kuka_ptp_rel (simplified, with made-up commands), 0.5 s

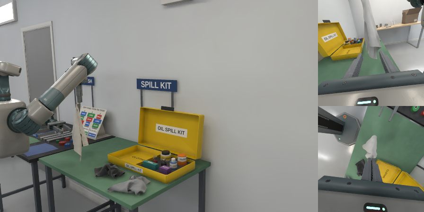R joints 135 16 -104 93 -48 89 -34, 513 -15 452, 0 0 -100, 97 26 0, 2. L joints 33 63 -40 106 144 -59 -81, 514 208 202, 0 -99 -17, -100 0 0, 60. Torso joints 734. Base. Camera -453 -1617 697, 73 66 -16, 67 -74 -1

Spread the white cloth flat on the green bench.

R: GRIP(0.0)
